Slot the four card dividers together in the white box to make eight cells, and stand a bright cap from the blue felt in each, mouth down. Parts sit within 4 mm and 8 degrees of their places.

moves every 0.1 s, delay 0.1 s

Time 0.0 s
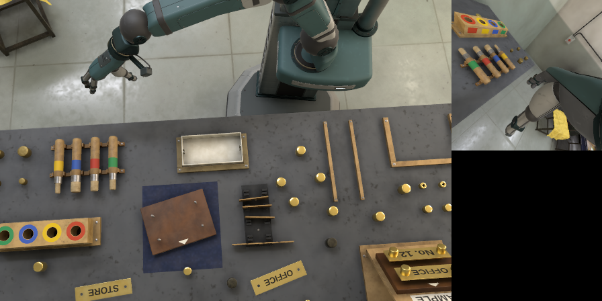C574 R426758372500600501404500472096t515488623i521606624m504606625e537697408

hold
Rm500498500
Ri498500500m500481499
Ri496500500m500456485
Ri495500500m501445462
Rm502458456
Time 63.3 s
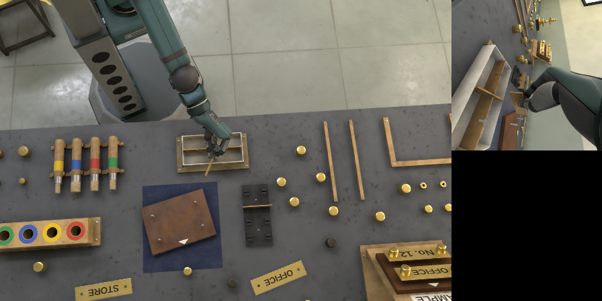C574 R495779327483574435592488463000t515540625i516553626m507545564e439697436

R501500500 B444497540
B447498536
B450498532
B454498530
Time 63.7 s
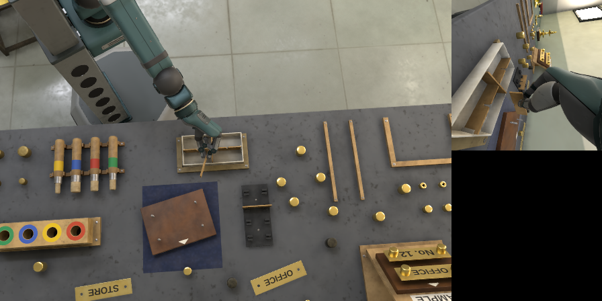C574 R489779327492574433596488476000t515540625i516553626m507545564e420697428

B458498528
B462499524
R500500500 B466499521
B470499519
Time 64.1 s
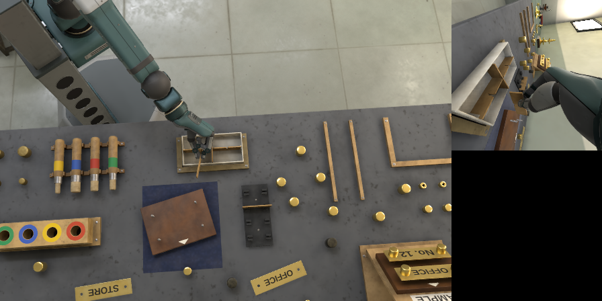C574 R485779327499574432598488485000t515540625i516553626m507545564e407697421

R500500500 B475499516
B479499511
B484500508
B488500506
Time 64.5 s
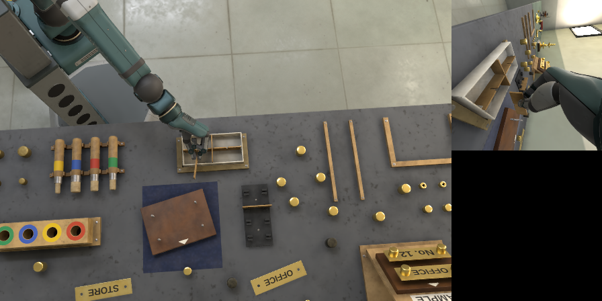C574 R483779327502574432599488490000t515540625i516553626m507545564e399697416

B493500505
hold
hold
hold
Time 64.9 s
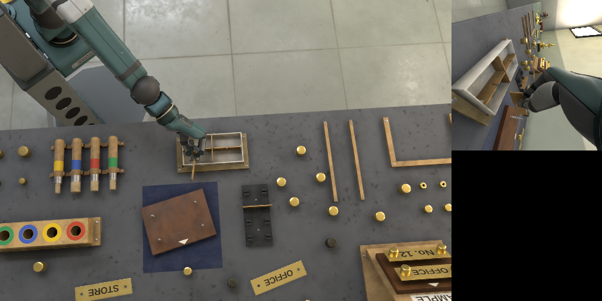C574 R482779326502574432599488491000t515540625i516553626m507545564e396697414

hold
hold
hold
hold
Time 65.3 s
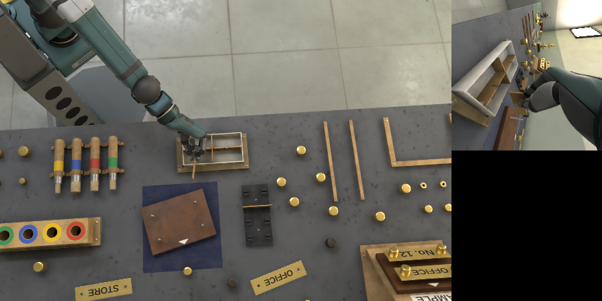C574 R482779326503574432599488491000t515540625i516553626m507545564e396697414

hold
R507498506499498500500
R515497512499496500500
R526498520498494499500
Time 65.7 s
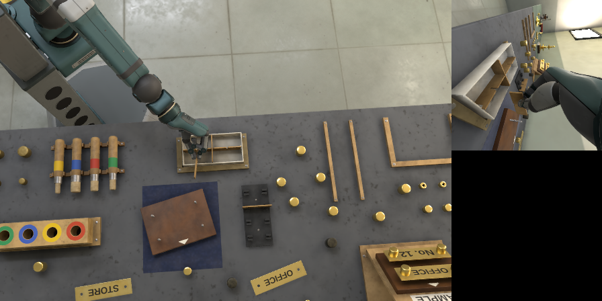C574 R484779328504573432599488493000t515540625i516553626m507545564e397697415

R534501526497492499500
R537506529497491499500
R535509527497491499500
R526511520498494499500
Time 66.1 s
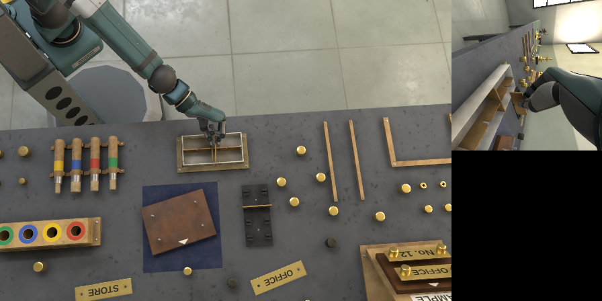C574 R498780338513570430599487505000t515540625i516553626m507545564e401698416

R515510512499496499500
R507506507
R503503503
hold
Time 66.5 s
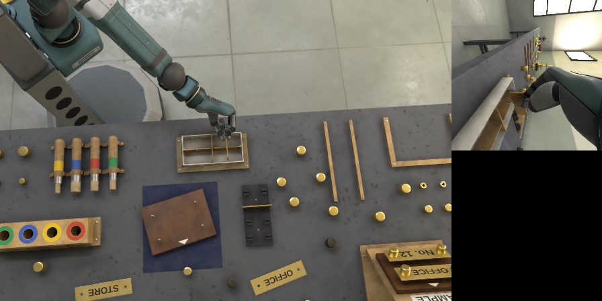C574 R504783342517569430599486510000t515540625i516553626m507545564e405700416

hold
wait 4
R500502500499500500500
R500504500499500499500
R500505500
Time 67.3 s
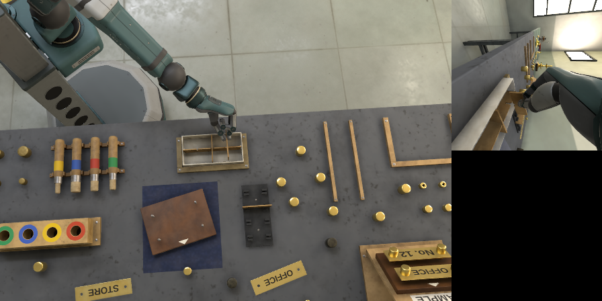C574 R504784343517569430598486510000t515540625i516553626m507545564e406701416

R500505500
R499505500
R499504501
R500503501501500500500
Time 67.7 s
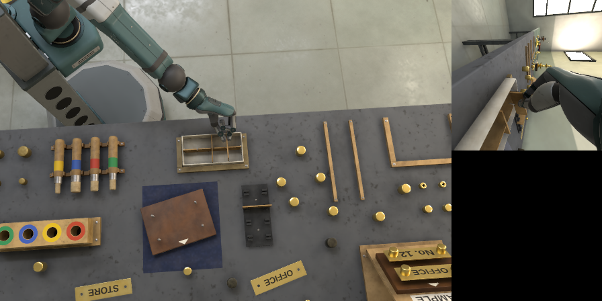C574 R504786343518568429598485510000t515540625i516553626m507545564e407701415

R501504500502501500500
R501503498504502501500
R500502498506503501500
R500502498
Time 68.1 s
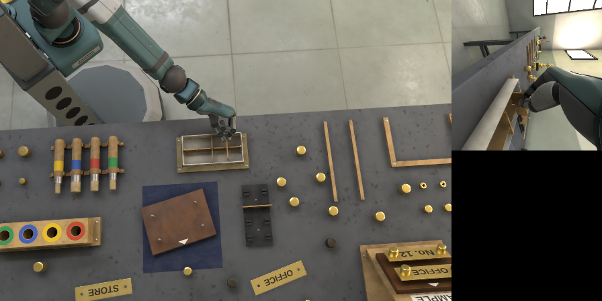C574 R504787342516571431599486508000t515540625i516553626m507545564e407702414

R501503499
hold
hold
hold
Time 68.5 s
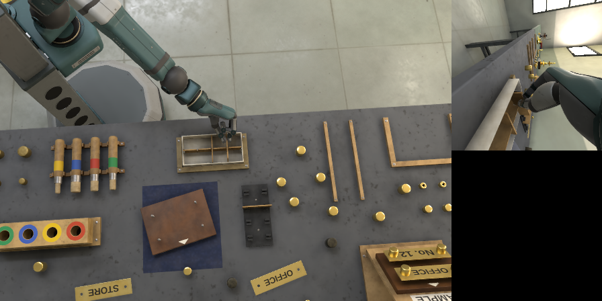C574 R504788342515573434599486506000t515540625i516553626m507545564e408702414

Rt501504499i501496499
Rt499500500i500499500
Rt500498500i500502500
Rt500496500i499505500
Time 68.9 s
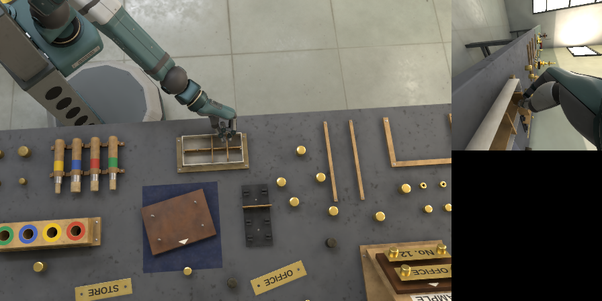C574 R504788342515573433599486506000t515539625i516554626m507545564e408702414

Rt500491499i498513500m500499503
Rt500491499i498515499m500499505
Rt500495499i499510499m500499507
Rt500499500i500501499
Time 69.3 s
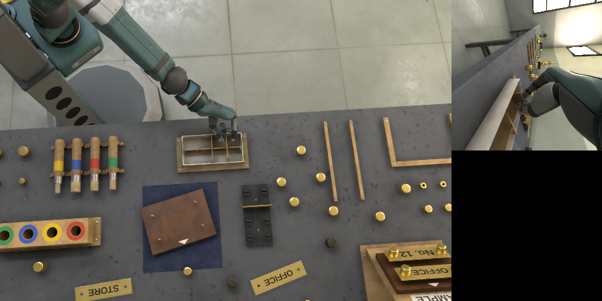C574 R504788342515573433599486506008t515531624i515564626m507544568e408702414

Rt500502501i500496500m499500505
Rm499500502
R500496500501501500500t500501500i500498500m500500502
R500491500
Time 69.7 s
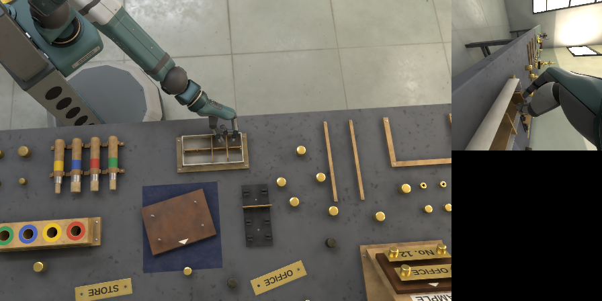C574 R504788342515573434599486506006t515532625i515562626m506543573e408702414

R499489500504503499500
R500492499509506497500
R500495498512508496500
R499496498513509496500
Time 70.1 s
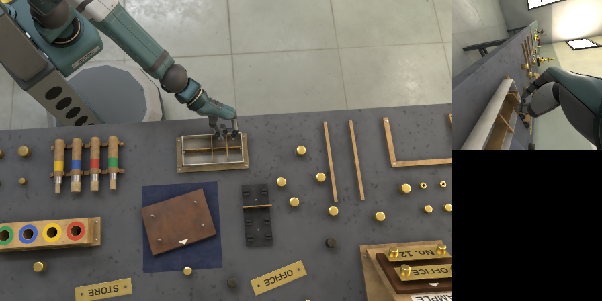C574 R504785342513579440598482499006t515532624i515562626m507543574e406701415

R499496497513510496500
R499497497513510496500
R499497497513510496500
R497497497513511496500
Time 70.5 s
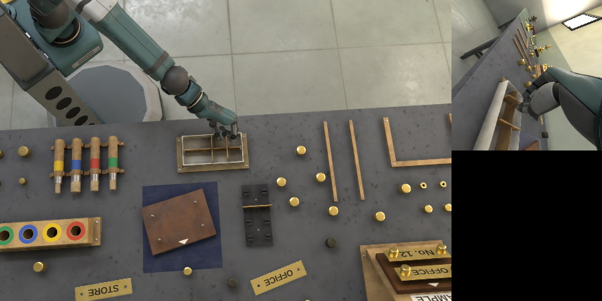C574 R504784341511588455596479481006t515532624i515562626m507543574e406701414

R497498496513511496500
R497499496513511496500
R497500496512511496500
R497500496512511496500
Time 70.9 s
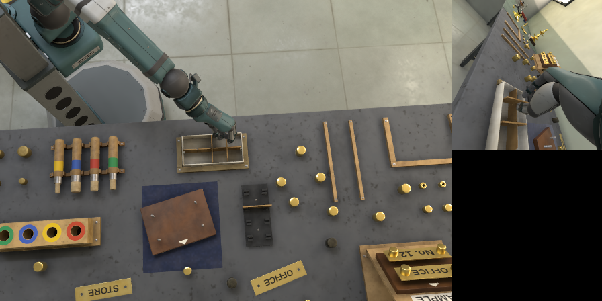C574 R503783341510595471589479461006t515532624i515562626m507543574e406702413

R497500496512511497500
R498500496512511497500
R498501497510510497500
R498502498507507497500
